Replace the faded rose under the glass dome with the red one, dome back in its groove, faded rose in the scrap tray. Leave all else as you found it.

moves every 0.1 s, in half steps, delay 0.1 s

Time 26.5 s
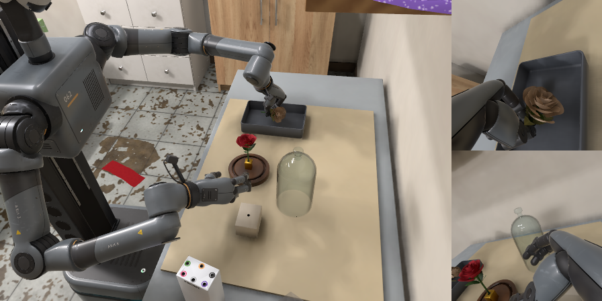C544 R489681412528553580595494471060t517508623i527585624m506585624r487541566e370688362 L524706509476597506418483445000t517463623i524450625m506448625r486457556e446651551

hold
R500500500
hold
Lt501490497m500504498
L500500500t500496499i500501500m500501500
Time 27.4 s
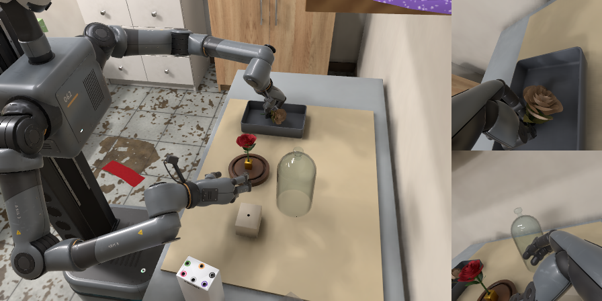C544 R489681412528553580595494471060t517508623i527585624m506585624r487541566e370688362 L523707509476597506418483445000t517465624i524449625m506447625r486457556e446652551

L500496500t500505500i501492501m500492500r500501502
L500480500t500511500i501485501m500488500r500501505
L501464498t500515500i502483500m500485500r500501506
L501448494t500518500i502483500m500483500r500501505
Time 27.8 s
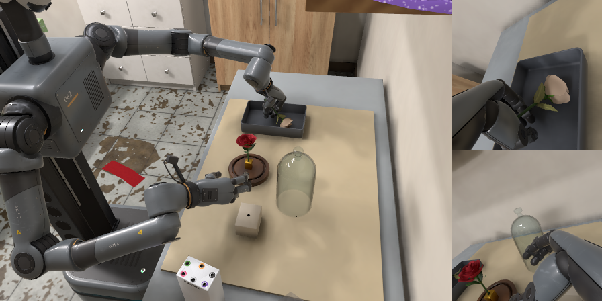C544 R489681412528553580595494470060t517508623i527585624m506585624r487541566e370688362 L523706509476597506418483445013t517470624i524442626m506439625r487458558e446651551

L501440485498500499500t500518500i502482499m500483500r500501505
L503434468493504496500t500511500m500488500r500501504
L505434451487510494500t500504500i501492499r500501503
L508436435485514490500
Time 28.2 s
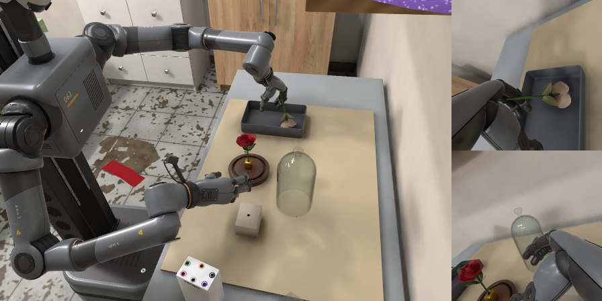C544 R489681412528553580595494471060t517508623i527585624m506585624r487541566e370688362 L524693505477597504417483447054t517490624i527420625m506419625r487459565e448646551

L510436422483514489500r500500501e515494474
L509438415483514489500
L509438415483514489500
L510438418482516491500
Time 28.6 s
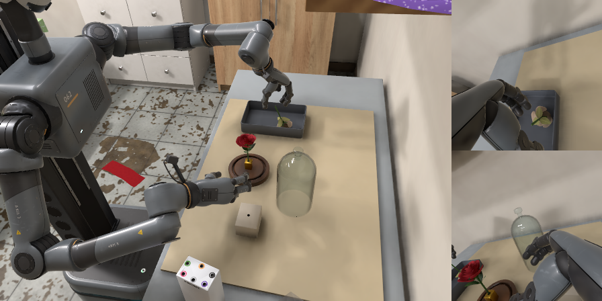C544 R489681412528553580595494470060t517508623i527585624m506585624r487541566e370688362 L526679489484599494411483458056t517490624i527417625m506417625r487460566e451644546

L509438420482516491500
L510440418481514488500
L511440416481514488500e514494458
L510444413481514488500
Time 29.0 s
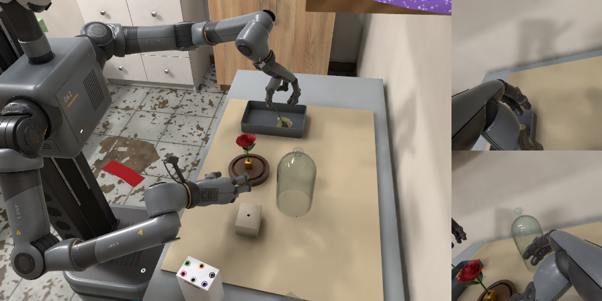C544 R489681412528553580595494470060t517508623i527585624m506585624r487541566e370688362 L529666471490598483406485470056t517490624i527417625m506417625r487460566e455640538

L508450412481514488500
L508454408481516488500
L509458406481516488500
L508466403481514488500
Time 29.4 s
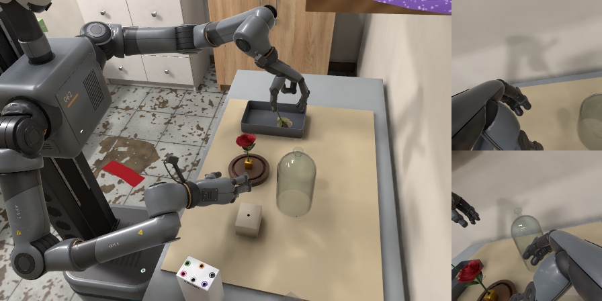C544 R489681412528553580595494470060t517508623i527585624m506585624r487541566e370688362 L531655451496595470402490483056t517490624i527417625m506417625r487460566e458638528

L506472403481514488500e505498446
L505480411483514489500e502504447
L505488422485512490500
L504494444488508492500
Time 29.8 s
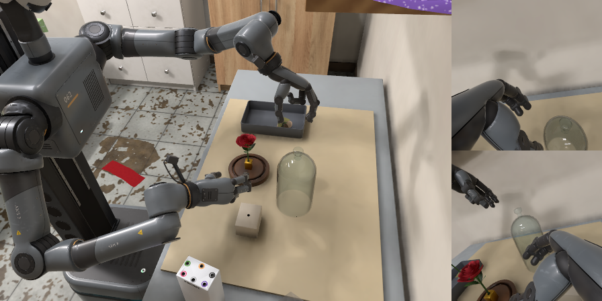C544 R489681412528553580595494470060t517508623i527585624m506585624r487541566e370688362 L533648430499591458400496495056t517490624i527417625m506417625r487460567e459637516

L503498463492504494500
L500500482
hold
hold
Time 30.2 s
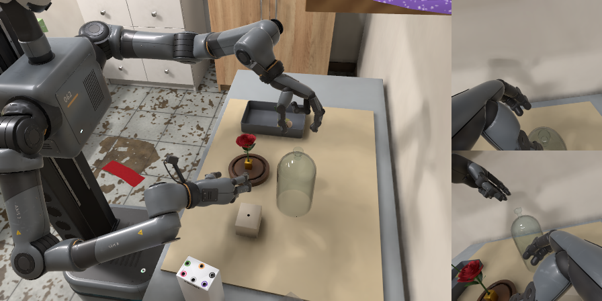C544 R489681412528553580595494470060t517508623i527585624m506585624r487541566e370688362 L534647421501588453400500499056t517490624i527417625m506417625r487460567e459637511

hold
hold
L500510496t500497500i500502500m500503500
L498524490t500495500i500505500m500505500
L496536485m500505500
